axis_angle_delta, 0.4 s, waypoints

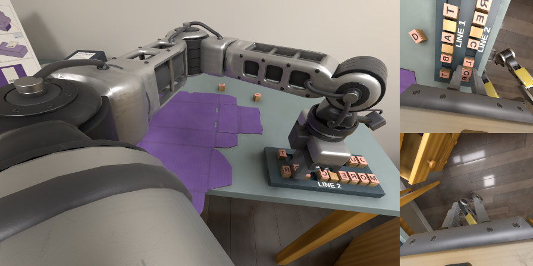R 271 -370 113, 0 0 -100, -68 -74 0, 34. L 394 123 42, 0 0 -100, -68 -73 0, 21. Base. Head 54 46. Camera 87 65 386, 41 57 -72, 81 -58 0

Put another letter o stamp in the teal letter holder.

left position: 0.0 0.0 -0.8; gripper: 0.0
base: 0.0 0.0 0.0
